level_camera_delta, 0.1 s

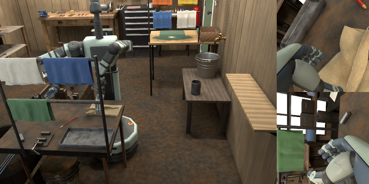R -656 775 1471, 38 -45 -81, -55 59 -59, 39, tips 13 14 104, 18 65 105, 3 66 105, -11 66 102. L -338 963 1536, 2 100 6, 20 -7 98, 68, tips 12 1 104, 18 -79 106, 3 -79 105, -11 -79 102. Base. Camera 1724, -2 47 88, 100 4 0

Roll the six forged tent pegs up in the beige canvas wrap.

R500500500500500500501t500500500i500499500m500500500r500500500 L499513500498500500501t500500500i500500500m500501500r500501500 B500500500
